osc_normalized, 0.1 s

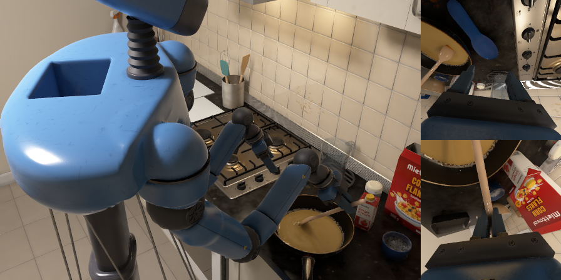R 605 99 189, 66 -17 -73, 51 82 27, 12. L 415 386 167, 49 -2 -87, 4 100 0, 70. Base. Camera 108 -810 1066, 6 84 -55, 100 -8 -2

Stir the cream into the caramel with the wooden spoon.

[0.052, 0.030, -0.001, 0.000, 0.000, 0.000, 1.00, 0.000, 0.000, 0.000, 0.000, 0.000, 0.000, -0.49, 0.000, 0.000, 0.000]
